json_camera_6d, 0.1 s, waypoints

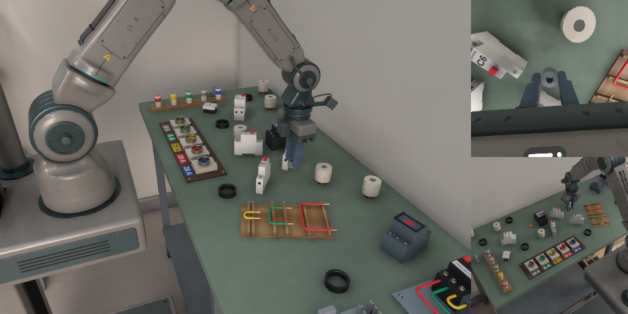R 148 4 981, 0 85 52, 36 49 -80, 25. Base. Camera 1378, 0 -85 -52
{"arm": {"position": [0.148, 0.004, 0.981], "rotation": [0.932, -0.193, 0.307, 0.363, 0.485, -0.796], "gripper": 0.025}, "base": [0.000, 0.000, 0.000]}

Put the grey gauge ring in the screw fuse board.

{"arm": {"position": [0.115, -0.059, 0.977], "rotation": [0.935, -0.187, 0.300, 0.354, 0.485, -0.800], "gripper": 0.000}, "base": [0.000, 0.000, 0.000]}
